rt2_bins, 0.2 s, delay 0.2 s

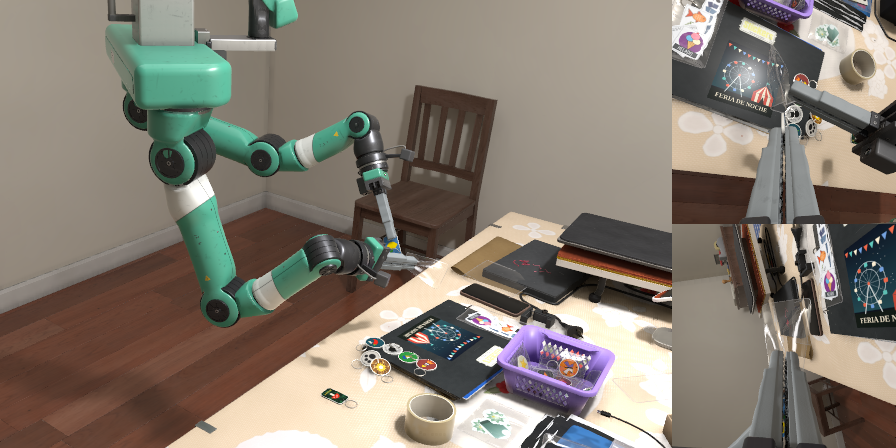R 449 -310 189, 92 26 -29, -34 15 -93, 2. L 434 -243 229, 10 -56 -82, -61 -69 39, 2. Base. Camera -249 -1538 831, 36 85 -37, 93 -37 6

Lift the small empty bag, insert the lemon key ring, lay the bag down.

0 128 128 128 131 131 124 239 131 125 127 128 128 128 254 128 128 128
